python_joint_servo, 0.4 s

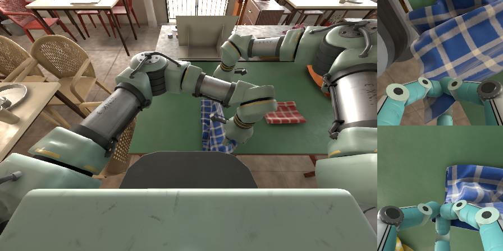R joints 100 26 -117 81 -111 71 68, 636 -165 919, 27 0 -96, -83 50 -24, 0, tips 0 -8 143, 6 5 141, -4 7 141. L joints 87 -14 -94 100 -128 106 86, 309 -166 920, 1 0 -100, 100 9 1, 0, tips 0 7 142, 0 -3 140, -10 2 143. Torso joints 369. Base. Head 0 58. Camera 96 -1 1389, 53 0 -85, 0 -100 0
right.servo_j([1.747, 0.448, -2.039, 1.419, -1.932, 1.231, 1.182])
right.gripper.move(0.000)
right.move_thumb(0.000, -0.008, 0.143)
right.move_index(0.006, 0.005, 0.141)
right.move_middle(-0.004, 0.007, 0.141)
left.servo_j([1.521, -0.243, -1.643, 1.744, -2.226, 1.850, 1.494])
left.gripper.move(0.000)
left.move_thumb(0.000, 0.007, 0.142)
left.move_index(0.000, -0.003, 0.140)
left.move_middle(-0.010, 0.002, 0.143)
torso.move(0.369)
base.move(0.000, 0.000, 0.000)
head.move(-0.001, 1.012)

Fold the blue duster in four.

right.servo_j([1.747, 0.455, -2.038, 1.419, -1.932, 1.227, 1.182])
right.gripper.move(0.024)
right.move_thumb(0.000, 0.015, 0.127)
right.move_index(-0.019, -0.011, 0.119)
right.move_middle(0.020, -0.011, 0.118)
left.servo_j([1.519, -0.250, -1.645, 1.736, -2.225, 1.848, 1.490])
left.gripper.move(0.026)
left.move_thumb(0.000, -0.013, 0.128)
left.move_index(-0.021, 0.012, 0.118)
left.move_middle(0.022, 0.013, 0.117)
base.move(0.000, -0.045, -0.002)
head.move(-0.003, 1.010)
